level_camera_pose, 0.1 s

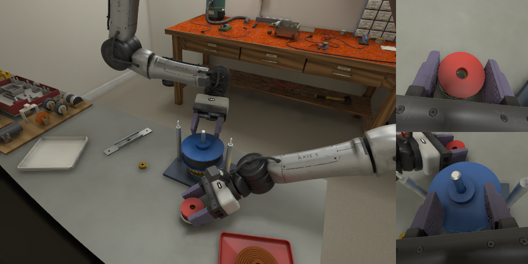R 30 394 522, -23 47 -85, -97 0 26, 56. L -2 487 335, -85 47 -23, -26 0 97, 56. Base. Camera 531, 1 61 79, 100 -2 0
R507598381477547415403500526056 L499622334415547477474500597056 B500500500

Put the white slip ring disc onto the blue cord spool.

R505597388476551417404500528046 L500611335416546473470500595046
